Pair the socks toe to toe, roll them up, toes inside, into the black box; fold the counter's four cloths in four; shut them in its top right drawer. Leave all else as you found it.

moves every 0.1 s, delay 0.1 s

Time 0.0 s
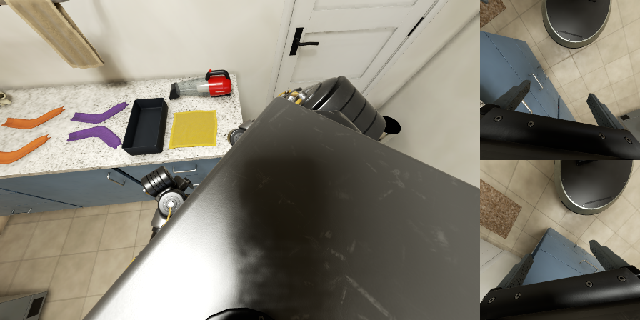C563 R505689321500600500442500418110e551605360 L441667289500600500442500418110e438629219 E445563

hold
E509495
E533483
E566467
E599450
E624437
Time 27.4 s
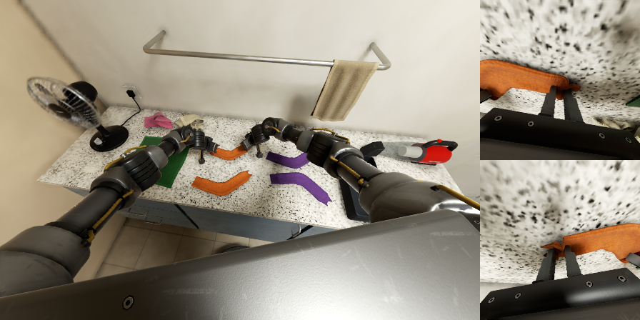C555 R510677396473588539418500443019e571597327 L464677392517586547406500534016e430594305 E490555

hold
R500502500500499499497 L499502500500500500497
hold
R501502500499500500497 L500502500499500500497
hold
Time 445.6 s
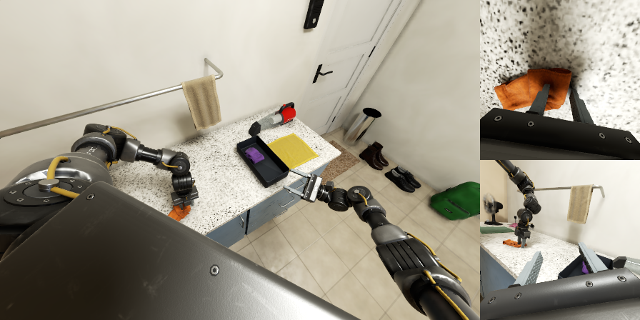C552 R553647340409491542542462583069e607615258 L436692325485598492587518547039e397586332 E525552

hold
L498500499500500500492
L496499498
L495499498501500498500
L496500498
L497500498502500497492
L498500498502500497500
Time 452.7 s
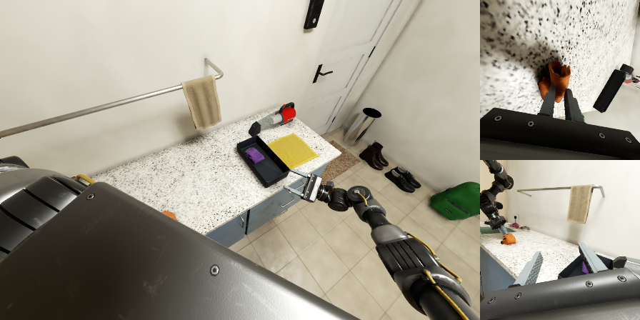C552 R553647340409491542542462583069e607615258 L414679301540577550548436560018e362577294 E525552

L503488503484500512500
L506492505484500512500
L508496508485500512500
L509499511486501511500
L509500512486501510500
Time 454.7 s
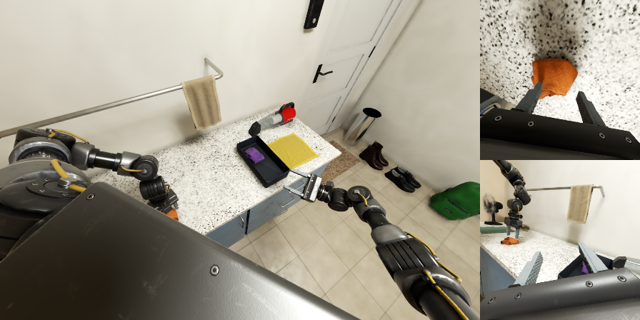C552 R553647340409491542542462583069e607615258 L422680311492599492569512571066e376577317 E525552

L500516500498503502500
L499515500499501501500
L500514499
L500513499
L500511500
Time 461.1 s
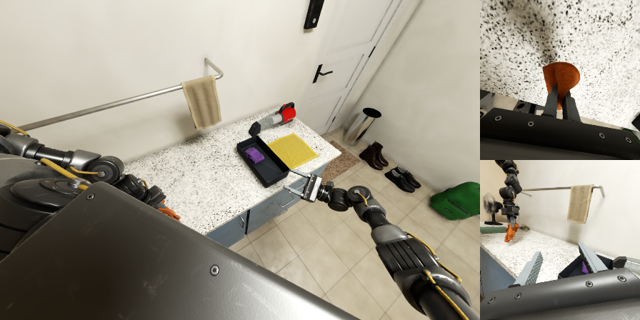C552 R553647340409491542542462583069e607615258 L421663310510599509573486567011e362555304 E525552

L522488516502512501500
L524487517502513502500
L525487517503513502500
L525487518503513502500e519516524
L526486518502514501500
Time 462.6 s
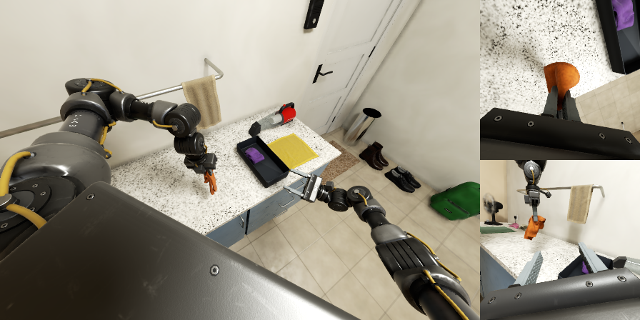C552 R553647340409491542542462583069e607615258 L471642343510599513599491487010e405559345 E525552

L544486527503520503500e545479516
L543487526502519502500e542479512
L543487526502519502500e540480509
L542490526502518501500e539489507
Re501499500 L543494525502516501500e537495505
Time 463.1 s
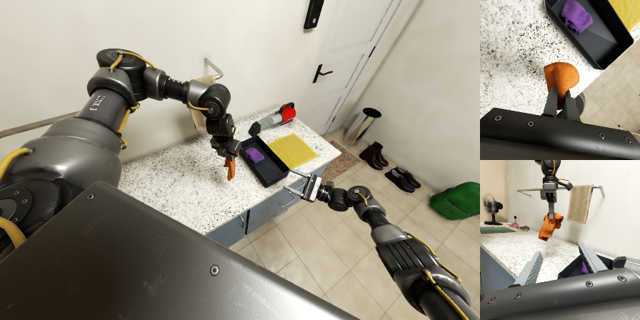C552 R553647340409491542542462583069e607615258 L494635357510599513588497452010e428545353 E525552

L542496525501514500500e538497503
L541497524501513500500e538497501
L539496523501513500500e535496500
L537497522501513500500
L535496521501512500500
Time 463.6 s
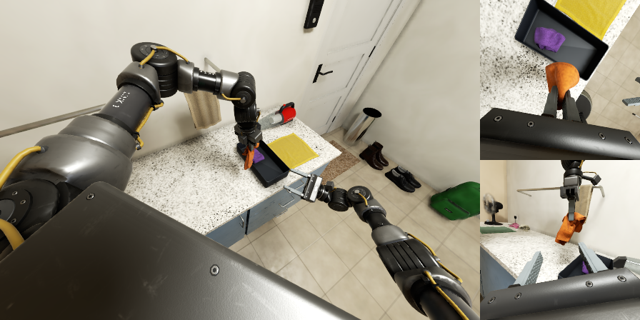C552 R553647340409491542542462583069e607615258 L515633371512599511573498432010e449543355 E525552

L533497520501511500500
L533497519501511500500
L532498518501511500500
L530497518501510500500
L527497516501509500500
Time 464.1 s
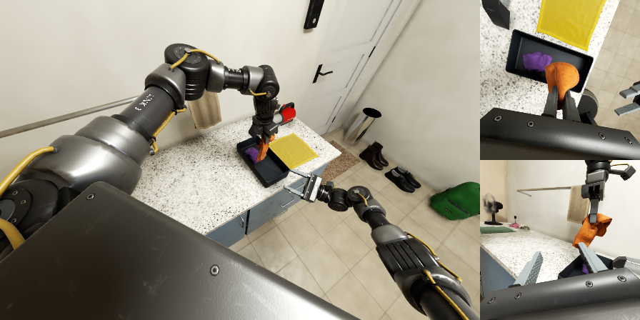C552 R553647340409491542542462583069e607615258 L533632381514599509557499418010e468543352 E525552

L517498510501506500500
hold
hold
hold
hold
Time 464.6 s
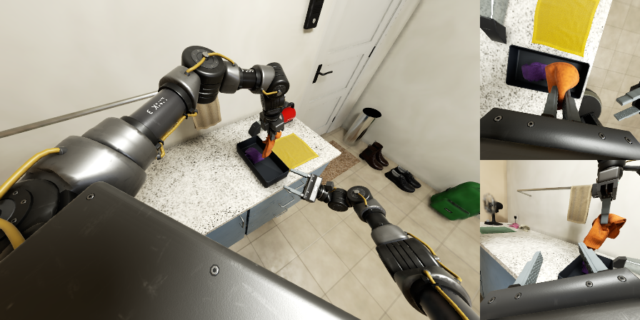C552 R553647340409491542542462583069e607615258 L539631385514599509552500414010e478544349 E525552

hold
hold
hold
R500501500 L499501500
R499506500e500506500 L499506500e499509500
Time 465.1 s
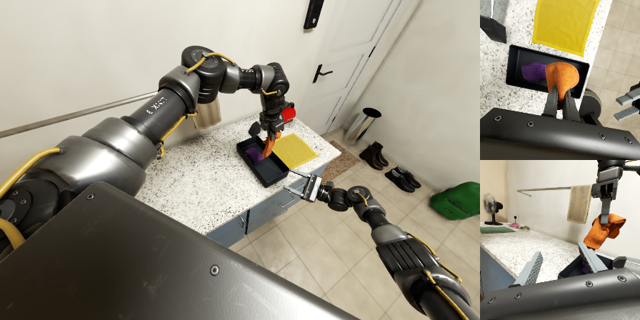C552 R553647340409491542542462583069e607615258 L539631385514599509552500414010e478544349 E525552

R499513500e500514499 L500513500e499516500
R500521500e500520500 L500520500e500521500
R501525500e498520503 L501525500e501524500
R500527500e498520504 L500527500e501525500
R500524500e499521502 L500524499e500523500
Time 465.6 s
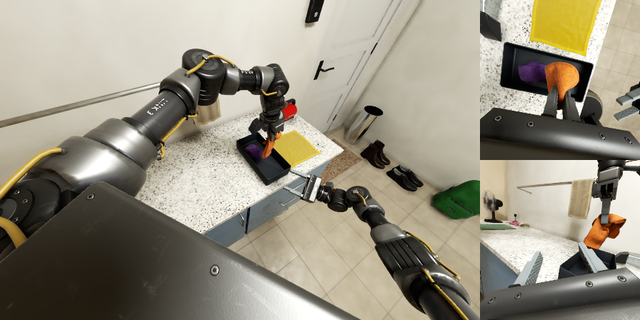C552 R553648339409491542542463583069e606613259 L539633385514599509552500414010e478544349 E525552

R500522500e500521501 L499521500e500522500
R500521500e500521500 L500520500e500521500
R500521500e500521500 L500521500e500521500
R500521500e500522500 L500521499e500521500
R500520500e500522499 L500520500e500521500
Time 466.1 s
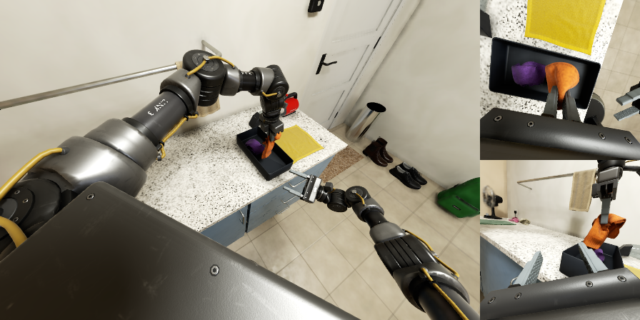C552 R553649340409491542542462583069e606613260 L539633385514599509552500414010e478545349 E525552

R500520500e500522499 L500520500e500521500
R500519500e501522498 L500519499e500520500
R500515500e502524495 L500514499e499517500
R500508499e502516495 L500507500
hold
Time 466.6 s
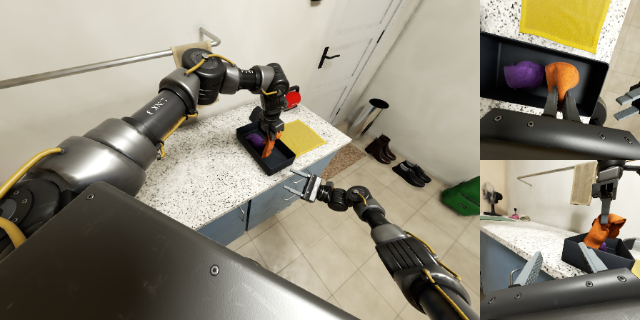C552 R553647340409491542542462583069e607613259 L539631385515599509552500414010e478544349 E525552

hold
hold
hold
hold
hold
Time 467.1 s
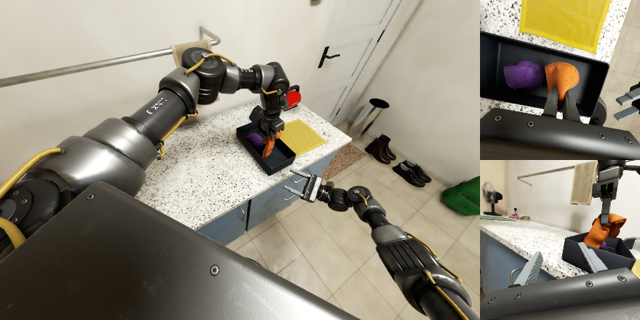C552 R553647339409491542542462583069e607615258 L539631385515599509552500414010e478544349 E525552

L499504503499500499500
L498508506
L497510508498501499500
L498510508498501498500
L499511506498501498500
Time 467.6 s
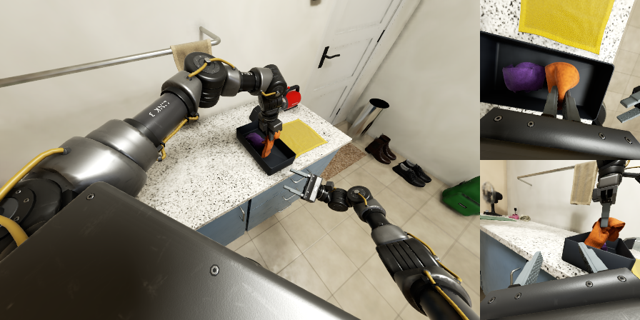C552 R553647339409491542542462583069e607615258 L538634387516599506551497414010e479547349 E525552

L500512501497500498500
L503512495497500498500
L506513490497501498500
L508513487496501497500
L508513486495501497500
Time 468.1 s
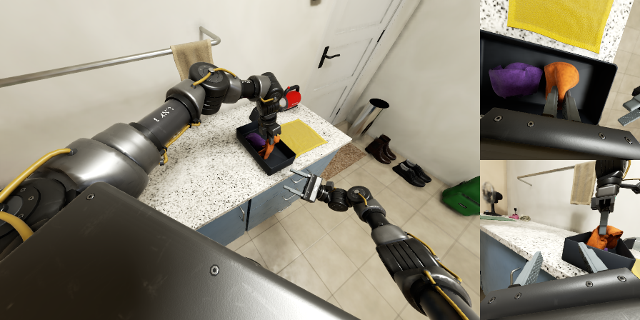C552 R553647339409491542542462583069e607615258 L540641386520598501550491414010e480552348 E525552

L507512486495502497500
L507512485495502497500
L507511486495501496500
L507511486494501496500
L506510488494501497500
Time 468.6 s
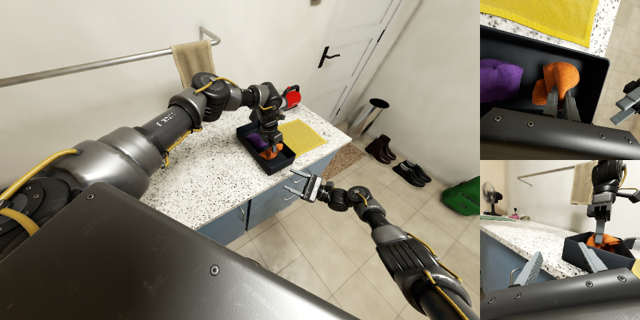C552 R553647340409491542542462583069e607615258 L544648378525596491548480415010e480558348 E525552

L506509489495501497500
L505509489495501497500
L504507491496501497500
L502504494497501498500
hold
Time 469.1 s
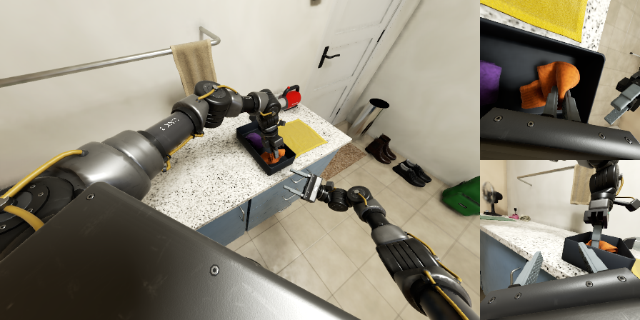C552 R553647339409491542542462583069e607615258 L546652373530594483545470416010e481562347 E525552

hold
hold
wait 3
L498499502498500499500
L497497504497500497500
L495496506496499496500
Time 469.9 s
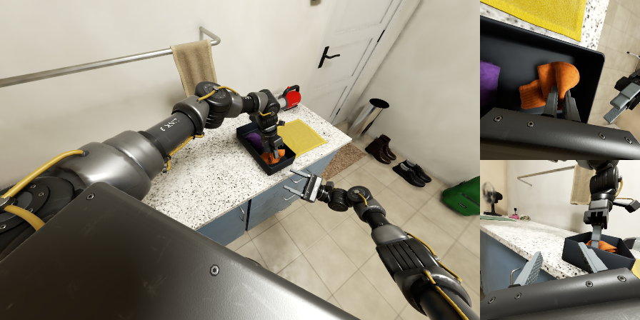C552 R553647340409491542542462583069e607615258 L546652373531593481545468417010e481563347 E525552

L494496507496499496492
L493498507495500495500
L493499507494500495500
L493502508493500495500
L494503509494500495500
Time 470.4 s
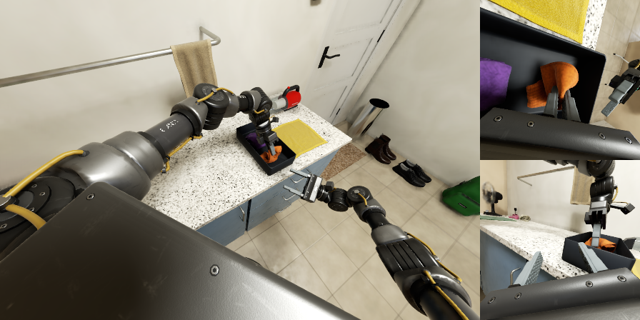C552 R553647340409491542542462583069e607615258 L543651377539588473542457420009e479564347 E525552

L494504509494500495500
L493503509494499495500
L495504507495500495500
L495505506496500496500
L497505505496500497500
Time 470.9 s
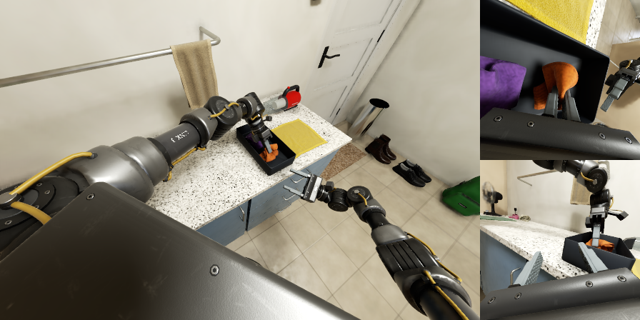C552 R553647339409491542542462583069e607615258 L539653381546581464538445425009e485572343 E525552

L496505504496500497500
hold
hold
hold
hold
L499500503502500501540
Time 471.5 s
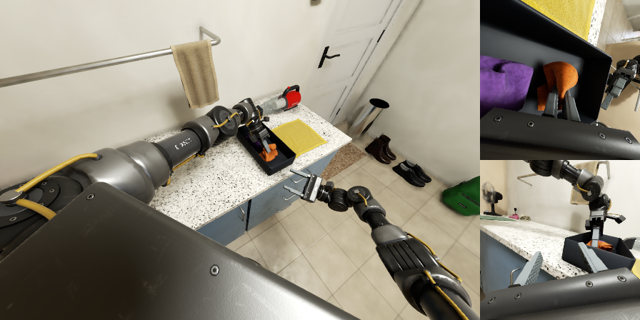C552 R553647339409491542542462583069e607615258 L538654383549578461536441428009e485578341 E525552

L497501506504499502540e498492504
L496502507505498503540e494488507
L494502508506498504537e492486508
L495501507507498504500
L496500507507498504500
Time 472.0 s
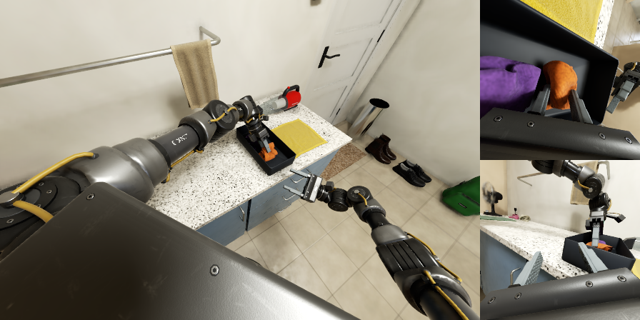C552 R553647339409491542542462583069e607615258 L537655386546583468540448425044e482574344 E525552

L497500505507498505500
L497499504506498504500
L497499503506498504500
L497500503505499503500e497496503
L499499502
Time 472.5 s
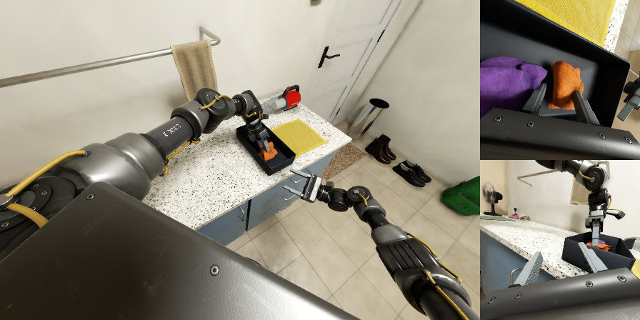C552 R553647340409491542542462583069e607615258 L535655388541589480547461421052e478567347 E525552

hold
hold
hold
L499494501503500502500
L498488502506500503500
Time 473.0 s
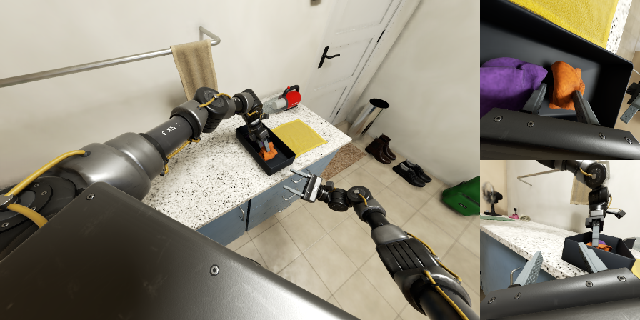C552 R553647339409491542542462583069e607615258 L535655389540590482547463420052e478567347 E525552

L498482503508501503500
L498480503508502504500
L496479506508501505500
L495480508507500506500
L494481510507499506500
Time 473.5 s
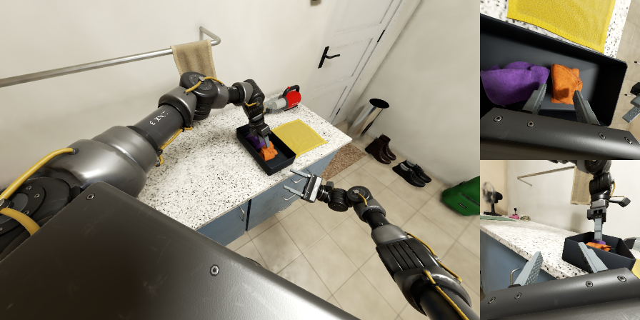C552 R553647339409491542542462583069e607615258 L533646391533594494548477415052e471558351 E525552

L494482510507499506500
L494484509506500505500
L495486507505500504500
L497492504
L499497502501500501500
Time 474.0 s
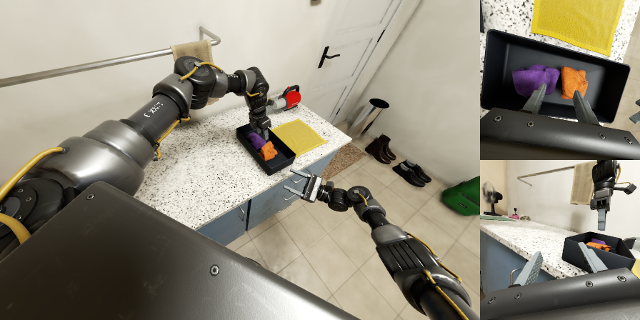C552 R553647340409491542542462583069e607615258 L530637396523597506551493414052e471549352 E525552

hold
hold
L499504502500499501510
L497509503501499502500
L496513504501499502500
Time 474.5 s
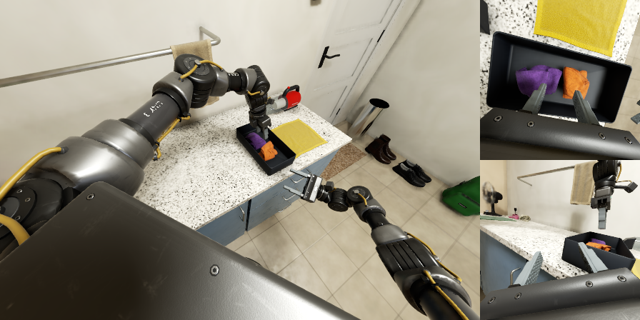C552 R553647340409491542542462583069e607615258 L530637397522597506551494414054e472549351 E525552

L496514506501498502500
L495516507501498502500
L494517506502498502500
L495518505502498503500
L496519505502498503500
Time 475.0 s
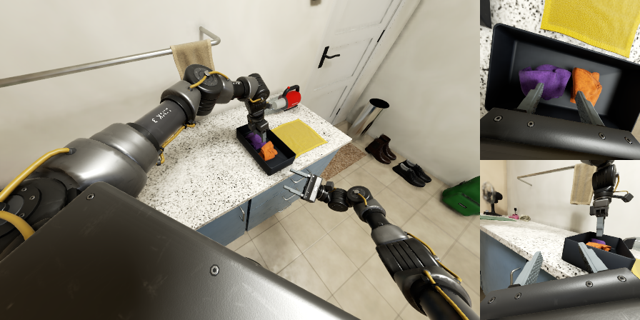C552 R553647339409491542542462583069e607615258 L527645400518598509554497416062e475554350 E525552

L498519503502499502500
L499519501503499501500
L500517501503499501500
L499516500504499502500
L500514500505499503500
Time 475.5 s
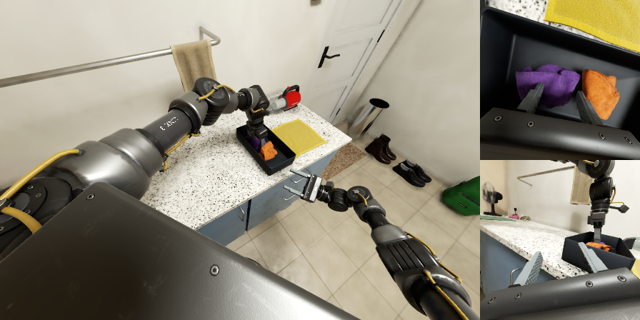C552 R553647339409491542542462583069e607615258 L526655401514598513556503417062e479562348 E525552

L501512499505499503500
L501508499
hold
hold
R500500501
